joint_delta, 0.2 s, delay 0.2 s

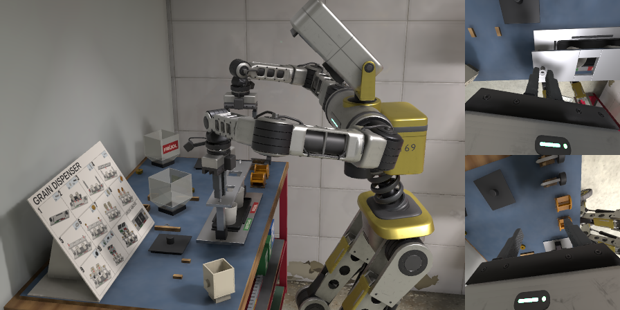R joints 103 89 -91 109 -86 102 -54, 344 -440 978, 0 0 -100, -97 26 0, 82. L joints 106 20 -104 93 -76 81 -140, 441 44 946, 0 0 -100, -50 -86 0, 14. Torso joints 366. Base. Camera 484 1582 1628, -5 -94 -35, -100 6 -3

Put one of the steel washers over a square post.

L491499495502491492502497 B500500500
